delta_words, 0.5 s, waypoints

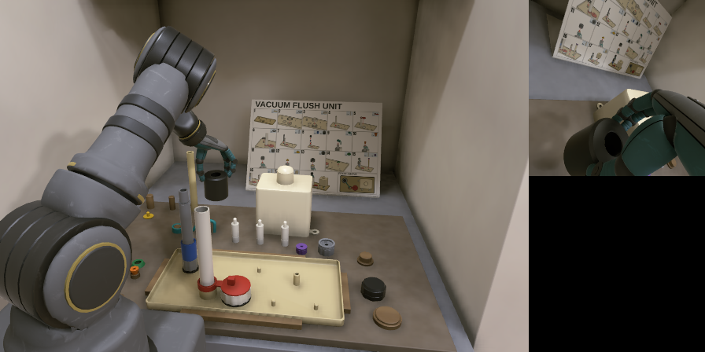R -121 369 858, 0 100 1, 85 0 53, 53, tips 13 7 105, 18 72 106, 3 73 105. Base. Camera 541, 0 40 92, 100 0 0

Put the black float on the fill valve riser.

R left 29 up 114 near 117 tipnear 1 cw 18 close 15t500513499i500493500m500493499
